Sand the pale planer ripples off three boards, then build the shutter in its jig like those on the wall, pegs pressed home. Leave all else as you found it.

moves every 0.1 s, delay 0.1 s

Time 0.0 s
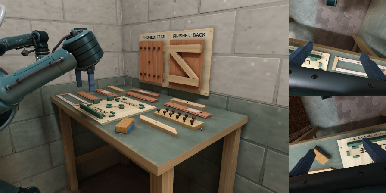C515 R436545453500600500434500575110e459503384 L368544506500600500434500575110e295502523

hold
R500497500 L500497500
R500490500e500491500 L500490500e500491500
R500482500e500482500 L500482500e500482500
R500476500e500477500 L500477500e500477500
R500476500e500477500 L500476500e500477500
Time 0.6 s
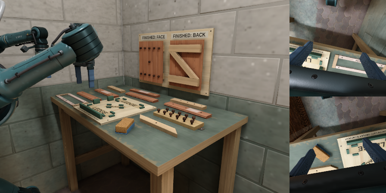C515 R436538453500600500434500575110e459496384 L368537506500600500434500575110e295496522

R500478500e500478500 L500478500e500478500
R500485500e501481500 L500484500e500481501
R500494500 Le500490501
R500499500
hold
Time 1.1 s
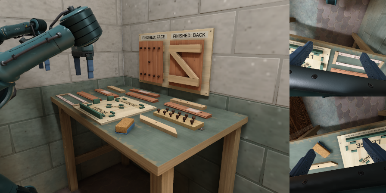C515 R436532453500600500434500575110e459488384 L368530506500600500434500575110e295488523

hold
hold
R503504493500503500500 L506503492500498500461
R507509484500507500500 L514507483500496500500
R513515472500512500500 L522512473500495500500
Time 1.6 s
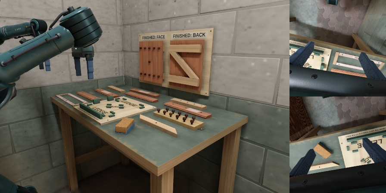C515 R437533451500600500437500577110e460489383 L369531504500600499433501574100e296488523

R516519464500515500500 L528516466500493500500e534481494
R517521460500516500500 L531517461500492500500e541478490
R518522458500517500500 L532518460500491500500e545480488
R518522458500518500500 L532518460500491499500e547483487
R519523458499518500500 L533518460500491499500e549485483
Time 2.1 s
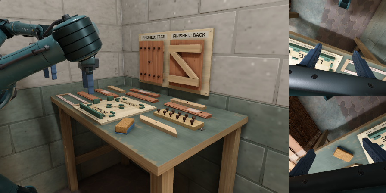C515 R447545429500600501465500594110e463499357 L387541483500600500422500562071e321476518

R518522458499517500500 L533518460500492499500e550488480
R518523457499517500500 L533519459500492499500e550492476
R518522458500517500500 L533518459500491499500e549495474
R518522458500518500500 L533518460499491499500e547499471
R518522460499517500500 L533518460499492499500e545501469
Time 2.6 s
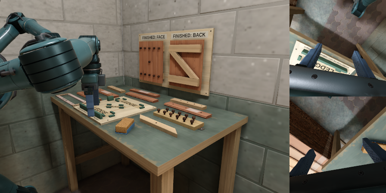C515 R457557407500600501497499600110e458511333 L405551461500600500413500549071e348472505

R516520463499515500500 L533518460500492500500e543505467
R512515471500512500500 L533518460500491500500e541508464
R508510480500508500500 L533519460500491499500e538511464
R505505490499504499500 L532518462500491499500e534513464
L530517464499492499500e530514465
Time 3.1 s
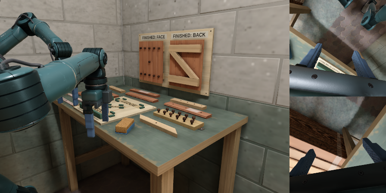C515 R463565393500600500516500599110e450519321 L422562440500600500406499534071e370477486

R500500500500500500500 L523513472499494499500e522513472
L516508481500496499500
L508504491
hold
hold
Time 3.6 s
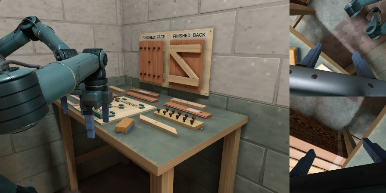C515 R463565393500600500516500599110e450519321 L430566431500600500404500528071e377481477

hold
B501500500
B507498500
B519494499
B534489498
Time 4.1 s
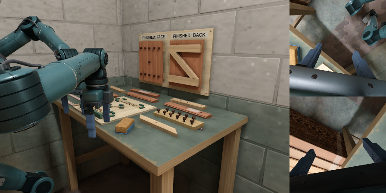C515 R465564395500600500516500599110e453519322 L432566432501600500404501528071e380481478

B546486498
B553484498
B557483497
B557482497
B553483498
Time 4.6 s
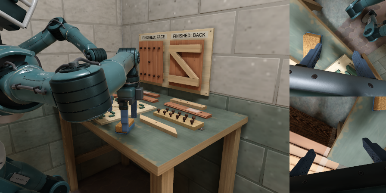C515 R489565404500600500517500599110e474519331 L457566442500600500404500529071e402481487

B546486498
B536489498
B523493499
L499499499
hold
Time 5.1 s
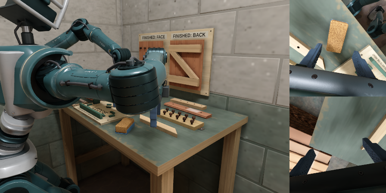C515 R509565412500600500518500598110e495519339 L477566450500600500404500529071e424481497

hold
hold
hold
hold
hold
L501509499
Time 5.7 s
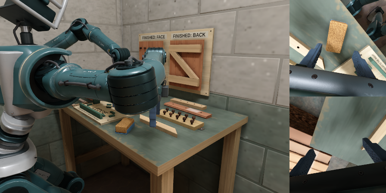C515 R508565412500600500518500598110e495519339 L476566450500600500404500529071e424481497

L502518497
L503526497500499500500
L504530497e513523501
L502529498500499500500e513527506
L501525499e510525507
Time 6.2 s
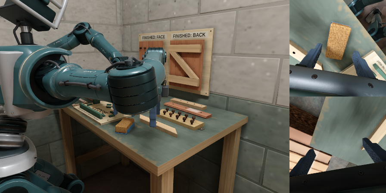C515 R508565412500600500518500598110e495519339 L477578448500600500404500528071e430491497

L501521500e508523507
L500518500e507521507
L500510500
L500503500
hold
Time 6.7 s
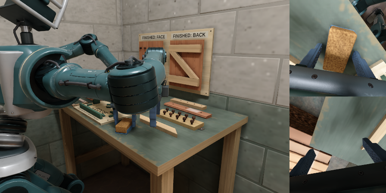C515 R508565412500600500518500598110e495519339 L477586448500600500404500528071e432499500

hold
R500500500500500500463 L500500500500500500460
L500500500500500500460
L500500500500500500460
L500500500500500500460
L500500500500500500460
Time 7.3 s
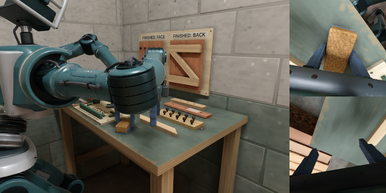C515 R508565412500600500518500598086e495519339 L477586448500600500404500528051e432499499

L500500500500500500490
R500500499 L500499500500500500490
R501501494500503500500 L499491500500500500490
R502502488500508500500 L500481500
R503503481500512500500 L500469500
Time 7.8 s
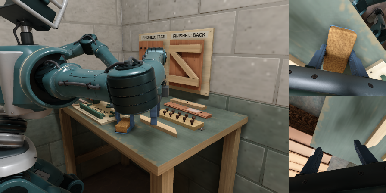C515 R508565410500600500521500598073e493521337 L477584448500600500404500528050e431497500

R504504475500516500500 L499460501
R504505472500518500500 L493456504
R504505471500518500500 L487458510
R504505471499518500500 L476471519
R504505470499519500500 L467486525
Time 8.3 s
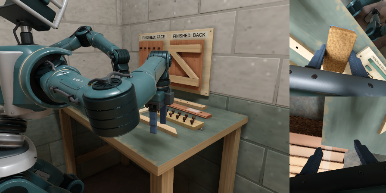C515 R511567396500600501550500587073e482528328 L473563451501600500404501528050e423486507

R504505470500519499500 L464495527e473485529
R505505470500518499500 L466499526e474488526
R505505472500517500500 L473501520
R504505474499517500500 L482501514
R503504479499513500500e486501493 L491500507
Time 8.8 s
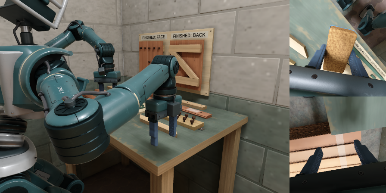C515 R513570381500600501576500565073e471534321 L456561464501600500404501528050e411480520

R502502486500509500500e490496495
R501501493e495498498
R500500498500501500500
hold
R500500501
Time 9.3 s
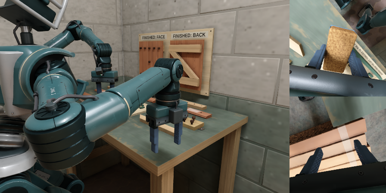C515 R514571376500600500583500556073e468533320 L455561465500600500404500528050e410480520

hold
hold
B500500502
B501501508
B502502518
B503503528
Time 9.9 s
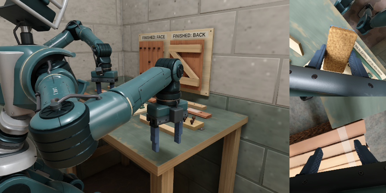C515 R515571378500600500582500557073e469533321 L454561466500600500404500526050e409480520

B504503537
B506504544
B507504552
B508505560
R500500500 B508506566
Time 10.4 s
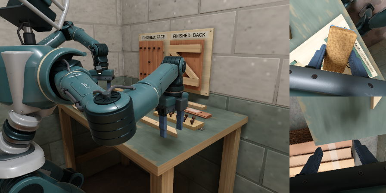C515 R523571406500600500570500572073e489533342 L446561481500600500400500508050e391480527

B509507571
B509507575
B510507578
B510507581
B510507581
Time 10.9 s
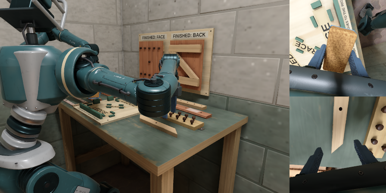C515 R524571446500600500549500587073e506533371 L431561500500600500402500483050e370480529

B510508581
B510508580
B510507578
B509507575
B508506570
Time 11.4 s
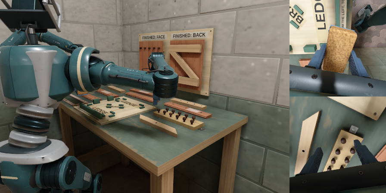C515 R511571496500600500519500598073e518533424 L406561516500600500412500452050e335480524

B508506565
B508505558
B507504550
B505504543
B504503535
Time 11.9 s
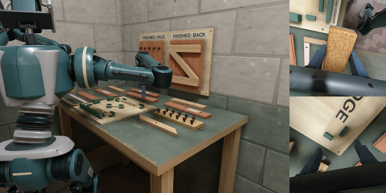C515 R496571522500600500499500600073e517533451 L389561522500600500424500436050e319480516

B503502526
B502501516
hold
hold
hold
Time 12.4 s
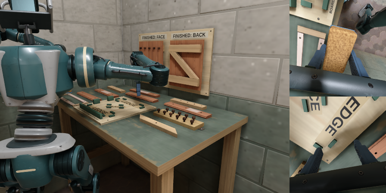C515 R489571531500600500492500600073e515533463 L383561523500600500428500430050e312480512

hold
hold
R509500496500504500500
R521501491500508500500e498495483
R534501486500512500500e497489473
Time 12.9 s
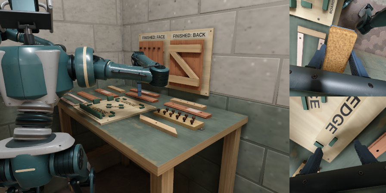C515 R494571529500600500498500600073e515532459 L383561523500600500428500430050e313480512

R543501482500516500500e495488471
R547501480500518500500e494489473
R549501480500519500500e494493478
R549501480500519499500e494500481
R550501479500519499500e495502486
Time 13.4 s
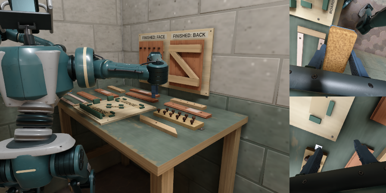C515 R519572519500600500531500595073e512528446 L383561523500600500428500430050e312480512

R550501479500519500500e496500489
R550501479500519500500e498501495
R549501480500519499500
R549501480500519499500
R548501480500518499500
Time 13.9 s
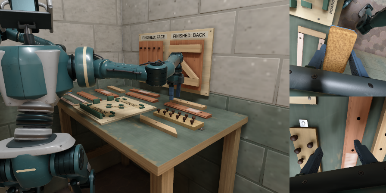C515 R546572508499600500562500578073e511528443 L383561523500600500428500430050e313480512

R545501481500517499500e503499508
R535501486499514499500
R524501491499509499500
R512500496500504499500
hold
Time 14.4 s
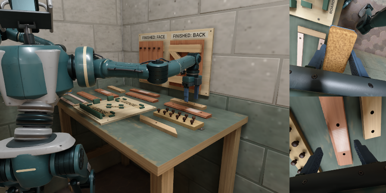C515 R563573502500600500578500563073e513527447 L383561523500600500428500430050e313480512

hold
R500500500500500500500
hold
R500502501
R500510502
R501518502
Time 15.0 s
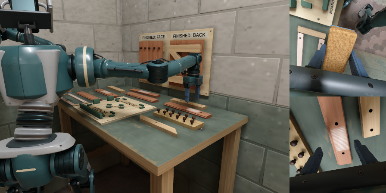C515 R563573502500600500578500563073e513527447 L383561523500600500428500430050e313480512

R501524501
R501526501e500508501
R501524500500501500500e500508501
R501519500e499507500
R500511500
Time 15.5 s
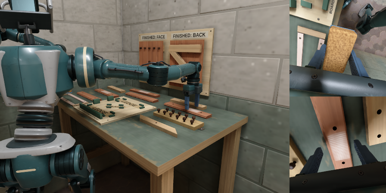C515 R563586502500600500578500562073e513530448 L383561523500600500428500430050e313480512

hold
hold
hold
R500500500500500500460
R500500500500500500460
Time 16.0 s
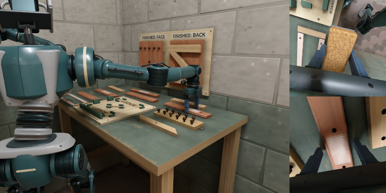C515 R563588502500600500578500562073e513531448 L383561523500600500428500430050e313480512

R500500500500500500460
R500500500500500500460
R500500500500500500460
R500500500500500500490
R500495500500500500490
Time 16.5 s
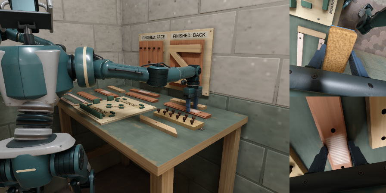C515 R563588502500600500578500562049e513531448 L383561523500600500428500430050e313480512

R500485500500500500490
R495473502
R488463505
R476467509e497496492
R462480513e497501491
